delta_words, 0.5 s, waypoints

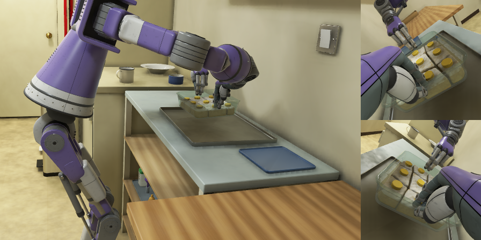R 171 340 1360, -8 97 23, -31 -25 92, 0, tips 15 42 123, 24 55 126, 7 56 125, -10 43 56. L 101 341 1569, 8 97 -23, -30 25 92, 0, tips 15 -42 123, 22 -55 125, 6 -55 125, -10 -43 56. Base. Camera 441, 2 29 96, 100 -7 0

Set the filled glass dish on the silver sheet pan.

R right 27 down 26 near 45 cw 1 open 1t507535479i494478489m497480488r500500500 L right 28 down 24 near 43 tipaway 0t504466480i497521491m498519488r500500500
